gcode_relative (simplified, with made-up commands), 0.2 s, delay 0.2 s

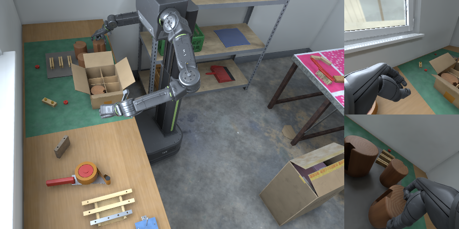R 257 -452 122, 0 0 -100, 85 -53 0, 54, tips 13 -3 104, 17 35 53, 2 92 106, -9 32 50, -18 32 45. L 474 322 302, -19 -54 -82, -94 34 0, 7, tips 17 -29 105, 18 -49 105, 3 -49 105, -11 -50 102, -23 -57 92. Base. Camera 730 1180 1336, -39 -52 -76, -87 48 12

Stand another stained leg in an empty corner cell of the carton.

T1 G91 G1 X-0.2 Y-0.4 Z41.2 A0.0 B0.0 C0.0 S38.6
T2 G91 G1 X0.2 Y-0.3 Z0.0 A0.0 B0.0 C0.0 S8.1
